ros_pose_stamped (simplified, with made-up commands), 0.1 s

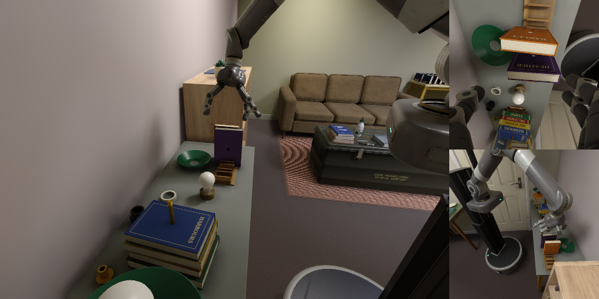R 677 -40 248, -5 31 -95, -91 -41 -9, 132, tips 0 -79 176, 30 76 178, 0 76 178, -30 125 157. Base. Camera 248 660 510, 47 -75 -46, -85 -53 2
pose: {position: {x: 0.6768, y: -0.0403, z: 0.2477}, orientation: {x: -0.832, y: 0.532, z: 0.103, w: 0.119}}
gripper: {position: 0.1315}
thumb: {thumb_x: 0.0000, thumb_y: -0.0789, thumb_z: 0.1761}
index: {index_x: 0.0303, index_y: 0.0764, index_z: 0.1781}
middle: {middle_x: 0.0000, middle_y: 0.0760, middle_z: 0.1783}
ring: {ring_x: -0.0303, ring_y: 0.1250, ring_z: 0.1566}
base: {forward: 0.0000, left: 0.0000, turn_left: 0.000}

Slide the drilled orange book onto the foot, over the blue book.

pose: {position: {x: 0.6924, y: -0.0710, z: 0.2340}, orientation: {x: -0.801, y: 0.559, z: 0.172, w: 0.125}}
gripper: {position: 0.1320}
thumb: {thumb_x: 0.0000, thumb_y: -0.0790, thumb_z: 0.1761}
index: {index_x: 0.0303, index_y: 0.0761, index_z: 0.1780}
middle: {middle_x: 0.0000, middle_y: 0.0763, middle_z: 0.1780}
ring: {ring_x: -0.0303, ring_y: 0.1253, ring_z: 0.1562}
base: {forward: -0.0001, left: 0.0000, turn_left: 0.000}
